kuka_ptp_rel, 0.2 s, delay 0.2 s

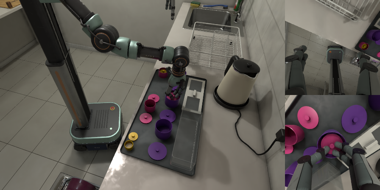R joints 35 18 49 17 -84 -41, 581 -402 72, 2 3 -100, 88 48 3, 8, tips 0 -16 145, 12 13 147, -12 6 145. L joints 49 -18 65 -13 -115 98, 619 88 291, 0 0 -100, 0 -100 0, 126, tips 0 75 145, 12 -74 147, -12 -74 147. Torso joints 944. Base. Camera 385 -1008 726, 4 68 -73, 100 -6 0

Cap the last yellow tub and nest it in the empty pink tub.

R: PTP_REL {A1 -0.26, A2 0.61, A3 3.45, A4 0.52, A5 -3.15, A6 0.70}
R: GRIP(19.5)
R: SET_index({index_x 0.0, index_y -1.5, index_z -0.5})
L: PTP_REL {A1 0.03, A2 0.01, A3 -0.07, A4 0.02, A5 0.03, A6 0.01}
